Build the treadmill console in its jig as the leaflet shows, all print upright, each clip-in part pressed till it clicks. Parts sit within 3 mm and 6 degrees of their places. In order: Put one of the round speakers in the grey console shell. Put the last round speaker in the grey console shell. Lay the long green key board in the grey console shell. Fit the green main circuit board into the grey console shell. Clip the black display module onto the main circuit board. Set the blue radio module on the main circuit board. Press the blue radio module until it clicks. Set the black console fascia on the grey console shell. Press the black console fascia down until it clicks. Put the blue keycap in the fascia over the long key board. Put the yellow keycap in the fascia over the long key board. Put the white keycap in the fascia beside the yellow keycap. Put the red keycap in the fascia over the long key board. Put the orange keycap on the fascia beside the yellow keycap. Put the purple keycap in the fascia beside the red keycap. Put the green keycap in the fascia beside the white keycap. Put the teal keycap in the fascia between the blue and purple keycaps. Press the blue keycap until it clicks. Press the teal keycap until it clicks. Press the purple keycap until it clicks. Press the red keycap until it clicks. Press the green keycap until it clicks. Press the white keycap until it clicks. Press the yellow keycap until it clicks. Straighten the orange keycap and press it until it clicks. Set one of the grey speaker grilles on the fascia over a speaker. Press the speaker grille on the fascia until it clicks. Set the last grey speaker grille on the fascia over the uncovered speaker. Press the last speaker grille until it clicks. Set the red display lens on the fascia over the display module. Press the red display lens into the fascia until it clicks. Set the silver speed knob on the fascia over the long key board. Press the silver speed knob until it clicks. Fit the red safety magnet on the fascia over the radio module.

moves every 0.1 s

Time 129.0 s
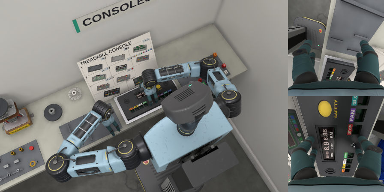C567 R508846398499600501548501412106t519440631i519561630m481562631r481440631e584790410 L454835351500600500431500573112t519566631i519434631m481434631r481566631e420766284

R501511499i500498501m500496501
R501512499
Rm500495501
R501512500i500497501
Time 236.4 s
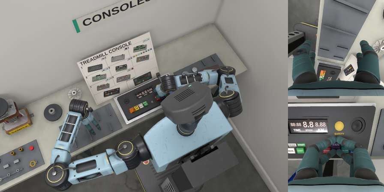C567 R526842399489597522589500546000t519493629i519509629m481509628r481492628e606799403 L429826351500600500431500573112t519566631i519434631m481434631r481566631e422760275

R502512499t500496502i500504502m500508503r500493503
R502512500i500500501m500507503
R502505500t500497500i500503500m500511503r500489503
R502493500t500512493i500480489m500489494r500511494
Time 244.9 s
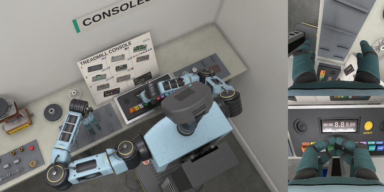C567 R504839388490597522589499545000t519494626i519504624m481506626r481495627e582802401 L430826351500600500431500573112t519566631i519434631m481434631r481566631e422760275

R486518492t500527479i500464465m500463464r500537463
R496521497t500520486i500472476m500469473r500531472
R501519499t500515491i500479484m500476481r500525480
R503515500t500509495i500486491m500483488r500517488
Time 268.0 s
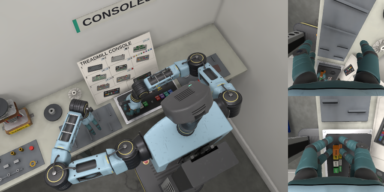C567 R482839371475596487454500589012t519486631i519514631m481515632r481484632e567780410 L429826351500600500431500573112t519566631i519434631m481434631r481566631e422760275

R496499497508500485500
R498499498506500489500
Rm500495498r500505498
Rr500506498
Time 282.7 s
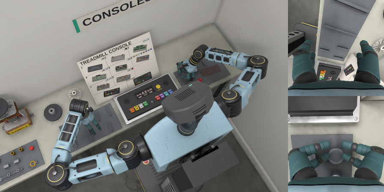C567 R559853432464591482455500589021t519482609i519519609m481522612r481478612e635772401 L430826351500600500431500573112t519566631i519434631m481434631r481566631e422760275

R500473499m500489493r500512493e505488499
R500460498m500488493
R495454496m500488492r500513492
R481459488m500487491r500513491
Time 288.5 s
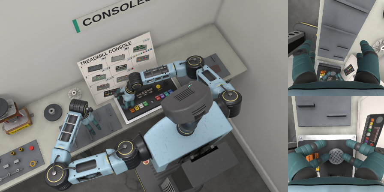C567 R471847385464591482455500589041t519472613i519528613m481522610r481477610e565783407 L429826351500600500431500573112t519566631i519434631m481434631r481566631e422760275

Rm500485491r500515491
Rr500514491
Rm500486492r500513492
Rm500487493r500512493
Rm500488493r500511493
Rm500489494r500510494
Rm500490495r500509495
Rm500491496r500508496
Rm500492496r500507496
Rm500494497r500506497
Rm500495497r500504497
Rm500496498r500503498
Rm500497498r500502498
Rm500498499r500501499
Rm500499500r500500499
Rm500501500r500499500
Rm500502501r500498501
Rm500503501r500497502
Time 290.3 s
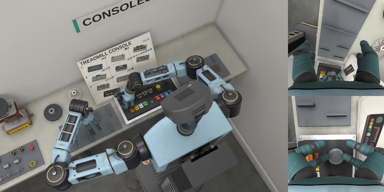C567 R471847385464591482455500589041t519472613i519528613m481523611r481476610e565783407 L430826351500600500431500573112t519566631i519434631m481434631r481566631e422760275

Rm500505502r500495502
Rm500505502r500496502
hold
hold
hold
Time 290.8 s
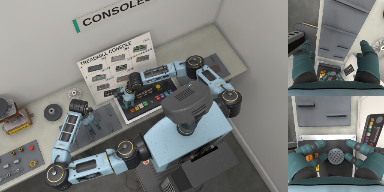C567 R471847385464591482455500589041t519472613i519528613m481528613r481472613e565783407 L430826351500600500431500573112t519566631i519434631m481434631r481566631e422760275

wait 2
R501496500
R501491500
R500489500t500509496i500491496m500492496r500508496
R501492500
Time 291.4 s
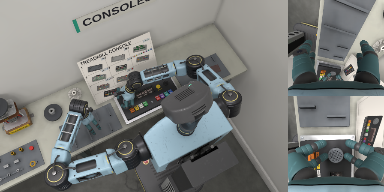C567 R470844385464591482455500589034t518475611i519525611m481525612r481475611e565782408 L430826351500600500431500573112t519566631i519434631m481434631r481566631e422760275

Rt500508497m500492497r500508497
Rt500505499i500501499m500500499r500500499
R501499500t500508497i500495496m500495496r500505496
Rt500502500i500497500m500496500r500504500
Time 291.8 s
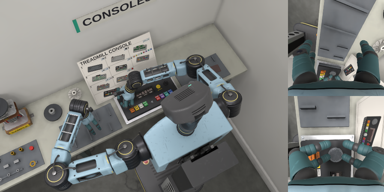C567 R471844386464591482455500589020t519484608i519520608m481520608r481480608e565782408 L430826351500600500431500573112t519566631i519434631m481434631r481566631e422760275

Rt500504497i500491495m500490495r500509495
Rt500498501i500498501m500498501r500502501
R501503500
R501508500t500498502i500502503
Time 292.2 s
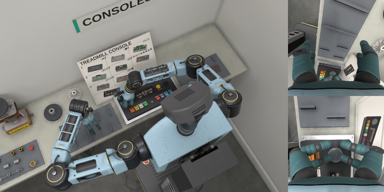C567 R470844386464591482455500589016t519484608i519516608m481516608r481484608e565782408 L430826351500600500431500573112t519566631i519434631m481434631r481566631e422760275

R501512499
R501514499r500499501e498502498
R501513499e498502498
R502514500
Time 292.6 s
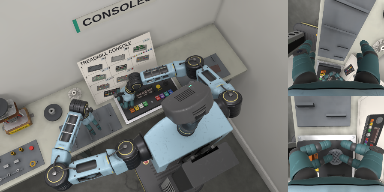C567 R470847385464591482454500589018t519483609i519517609m481515606r481485606e565783407 L430826350500600500431500573112t519566631i519434631m481434631r481566631e422760275

R502514500m500502503r500498503
Rr500497505
Rm500504507r500495507
R501511500m500506508r500494508
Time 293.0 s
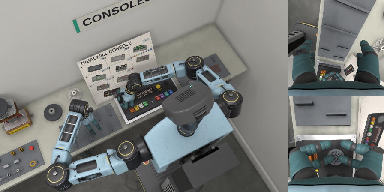C567 R471848386465592482455499589018t519483609i519517609m481513604r481487604e564783407 L430826350500600500431500573112t519566631i519434631m481434631r481566631e422760276

Rm500507509r500492509
Rm500509510r500491510
Rm500510511r500490511
Rm500511512r500489512
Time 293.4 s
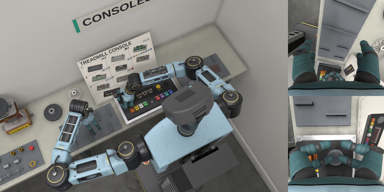C567 R470848385465592483454499589018t519483609i519517609m481513605r481488604e564783407 L430826350500600500431500573112t519566631i519434631m481434631r481566631e422760276

Rm500512512r500488512
R502512500m500513512r500486513
R502514500m500514511r500485512
Rm500516512r500484512
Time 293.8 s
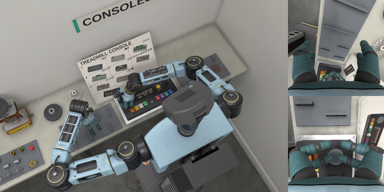C567 R470848385465592483454499589018t519483609i519517609m481513606r481488606e564783407 L430826350500600500431500573112t519566631i519434631m481434631r481566631e422760276

Rm500517512r500482512
Rm500518512r500481513
Rm500519512r500480513
Rm500520512r500479513
Rm500521513r500478513
R502506500m500523513r500477513
R502493500r500476513
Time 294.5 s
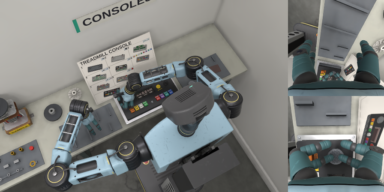C567 R471847386465592483454499589018t519483609i519517609m481515609r481485609e564783407 L430826350500600500431500573112t519566631i519434631m481434631r481566631e422760276

R506479502m500523512r500476512
R513466504m500519508
R531464509m500497497r500499499
R555475515m500486492r500513493e554487521
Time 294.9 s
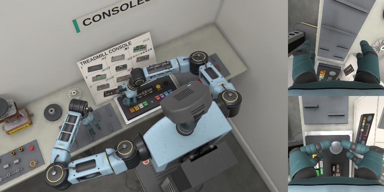C567 R476837388464591482455500589018t519483609i519517609m481531617r481467618e569779411 L429826351500600500431500573112t519566631i519434631m481434631r481566631e422760275

R572489521m500484491r500517491e570490519
R580497525t500498500i500502500m500492493r500510493e578491513
R582500526t500488504i500511503m500506500r500496499e581493504
R582500525e582490496
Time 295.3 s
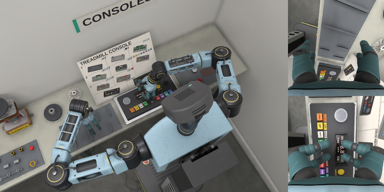C567 R503835396463591482455499589028t518477611i519521611m481523611r481477611e596776416 L430826351500600500431500573112t519566631i519434631m481434631r481566631e422760275

R583500524t500491503e581488487
R583500525r500496501e579485479
R583500525e574481472
R583500525
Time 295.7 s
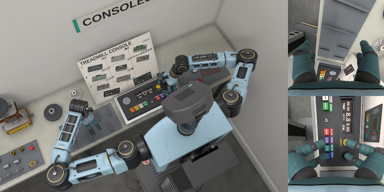C567 R532835405463591482455499589040t518472613i519528612m481528613r481472612e624771409 L430826351500600500431500573112t519566631i519434631m481434631r481566631e422760275

R581500525
R579501524
R572504522
R563510519
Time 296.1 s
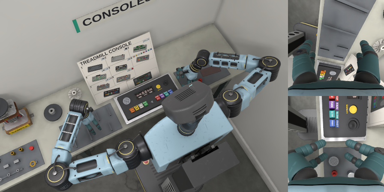C567 R558836413463591482455499589040t518472613i519528612m481528613r481472612e644764395 L430826351500600500431500573112t519566631i519434631m481434631r481566631e422760275

R546519514
R528528508
R513529503
R505525500
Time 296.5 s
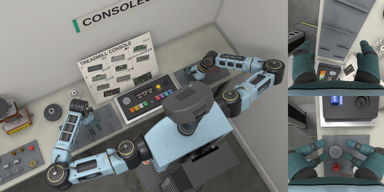C567 R567845416463591481454500589040t518472613i519528612m481528613r481472612e648763390 L430826351500600500431500573112t519566631i519434631m481434631r481566631e422760275

R502516499
hold
hold
hold
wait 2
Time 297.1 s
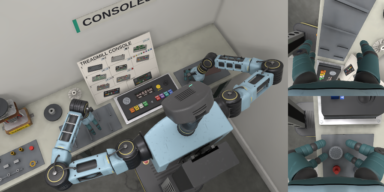C567 R568848416464591482455500589040t518472613i519528612m481528613r481472612e647764391 L430826351500600500431500573112t519566631i519434631m481434631r481566631e422760275

hold
hold
hold
R500500499
R499500499
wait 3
R501506500
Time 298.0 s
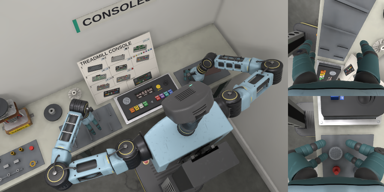C567 R567848416464591482455500589040t518472613i519528612m481528613r481472612e647764391 L430826351500600500431500573112t519566631i519434631m481434631r481566631e422760275

R501512500500499500500
R501516499
R501515499
R500510499
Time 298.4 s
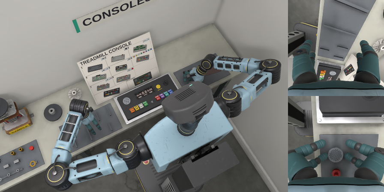C567 R567853416464591481454500589040t518472613i519528612m481528613r481472612e646766393 L430826351500600500431500573112t519566631i519434631m481434631r481566631e422760275

hold
hold
hold
R500501499t500504499i500494498m500494498r500506498
R500502500t500503498i500498498m500498498r500503498
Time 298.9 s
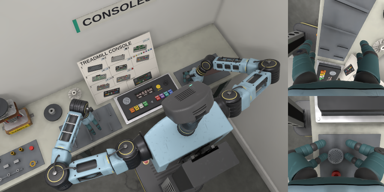C567 R567854416464591481454500589039t518472613i519527612m481528612r481472612e645766393 L430826351500600500431500573112t519566631i519434631m481434631r481566631e422760275

Rt500505498i500492497m500492497r500508497
R501502500t500511494i500484491m500484491r500516491
R501501499t500506498i500498499m500497498r500501498
Rt500503499i500498500m500499499r500501499
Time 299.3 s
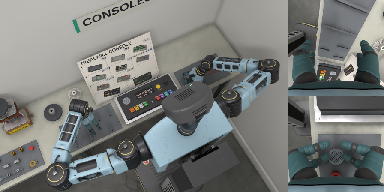C567 R567855416464591481454500589018t518482608i519516606m481523610r481478610e645766393 L430826351500600500431500573112t519566631i519434631m481434631r481566631e422760275

Rt500503498i500497499m500491495r500509495
Rt500508494i500487492m500483490r500517490
Rt500509493i500485489m500481487r500519487
R500499499t500505496i500491494m500483489r500517489
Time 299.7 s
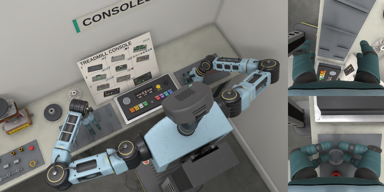C567 R567855416464591481454500589006t518487606i519509603m481522609r481478609e645766393 L430826351500600500431500573112t519566631i519434631m481434631r481566631e422760275

Rt500495503i500510507m500495500r500504500
R500498499i500513509r500505500
Rm500494499r500506499
R500498499m500493498r500507498
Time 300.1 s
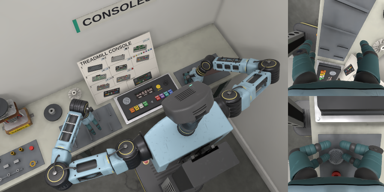C567 R567854416464591481454500589018t518482609i519516608m481522611r481478611e645766393 L430826351500600500431500573112t519566631i519434631m481434631r481566631e422760275

Rm500493497r500508497
R500496500m500492496
R501486500r500509496
R501474499m500491495
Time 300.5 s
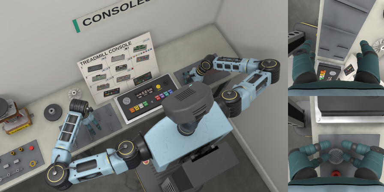C567 R567853416464591481454500589021t518482609i519518609m481522611r481478611e645766393 L430826351500600500431500573112t519566631i519434631m481434631r481566631e422760275

R500462499m500490495r500510495
R496456499m500490494r500511494
R481458499m500489494
R465464498m500488493r500512493
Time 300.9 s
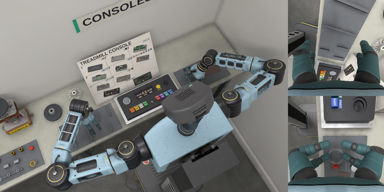C567 R566839416464591482454500589021t518482609i519518609m481522611r481478611e648762390 L430826351500600500431500573112t519566631i519434631m481434631r481566631e422760275

R445475498m500488492e472508532
R434483498m500487492r500513492
R431490498m500487491r500514492
R435494496m500486491r500514491
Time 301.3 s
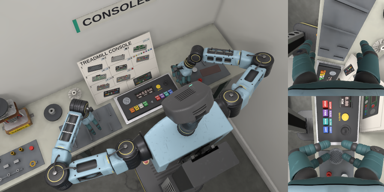C567 R545832416465592481454501589021t518482609i519518609m481522611r481478611e636766403 L430826351500600500431500573112t519566631i519434631m481434631r481566631e422760275

R446504496500501501500m500486490r500515490
R459515497m500485490
R476525498m500485489r500516489
R489530499m500484489
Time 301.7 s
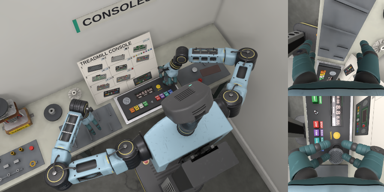C567 R529835415464591481454501589021t518482609i519518609m481522611r481478611e622771410 L430826351500600500431500573112t519566631i519434631m481434631r481566631e422760275

R497527499m500484488r500517488
R500520499m500483488
R501511499m500483487r500518487
Rm500482487r500518486
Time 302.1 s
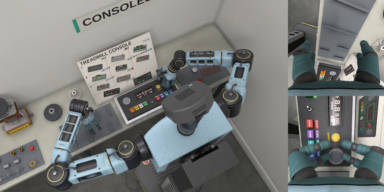C567 R527843415464591481454501589021t518482609i519518609m481522611r481478611e620774410 L430826351500600500431500573112t519566631i519434631m481434631r481566631e422760275

Rm500482486r500519485
Rm500481486
Rm500481485r500520484
Rm500480485
Rm500480484r500520483
Rm500479484r500521483
Rm500479483r500521482
Rm500478482
Rr500522481
Rm500477481
R500502499r500523480
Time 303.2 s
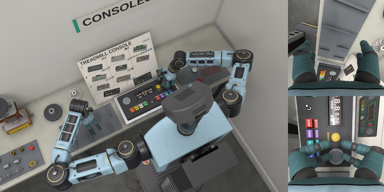C567 R528844415464591481454500589021t518482609i519518609m481522611r481478611e620774410 L430826351500600500431500573112t519566631i519434631m481434631r481566631e422760275

R500505498m500477480
R500508498m500476479
R500508499r500524479
hold
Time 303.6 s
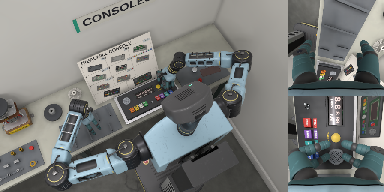C567 R527846415464591481454500589021t518482609i519518609m481522611r481478611e620775410 L430826351500600500431500573112t519566631i519434631m481434631r481566631e422760275

Rm500475479
Rm500475478
R501500499r500525478
Rm500474478
hold
Rm500474477r500526478
Rm500473477
Rr500526477
Rr500527477
hold
Rt500494500i500506500m500478480r500522480
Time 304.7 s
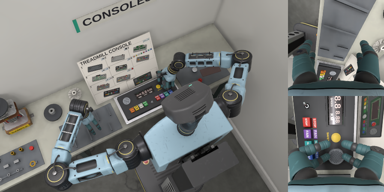C567 R527847415464591481454500589021t518482609i519518609m481522611r481478611e620775410 L430826351500600500431500573112t519566631i519434631m481434631r481566631e422760275

Rt500490503i500510503m500479485r500520485
Rt500491503m500480486r500520486
Rt500494503i500506503m500481487r500519487
Rm500482488r500518488
Rt500499501m500483489r500517489
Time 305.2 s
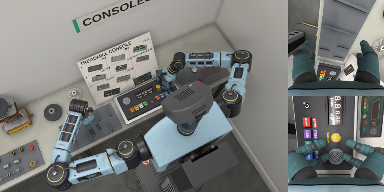C567 R527847415464591481454500589041t518471613i519528613m481522611r481478611e620775410 L430826351500600500431500573112t519566631i519434631m481434631r481566631e422760275

Rr500516489
Rm500484490r500515490
Rm500485491r500514491
Rm500486492r500513492
Rm500487492r500512492
Rm500488493r500511493
Rm500489494r500510494
Rm500491494r500509494
Rm500492495r500508495
Rm500493496r500507496
Rm500494497r500506497
Rm500495497r500505497
Rm500496498r500504498
Rm500497498r500503498
Rm500498499r500502499
Rm500499500r500500499
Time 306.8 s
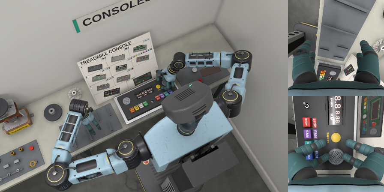C567 R527847415464591481454500589041t518471613i519528613m481522610r481478610e620775410 L430826351500600500431500573112t519566631i519434631m481434631r481566631e422760275

Rm500501500r500499500
Rm500502501r500498501
Rm500503501r500496502
Rm500505502r500495502
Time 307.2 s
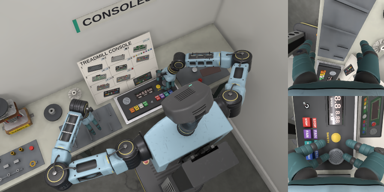C567 R527847415464591481454500589041t518471613i519528613m481524611r481475611e620775410 L430826351500600500431500573112t519566631i519434631m481434631r481566631e422760275

Rm500505502
Rr500497501
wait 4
R501499500
R501494500
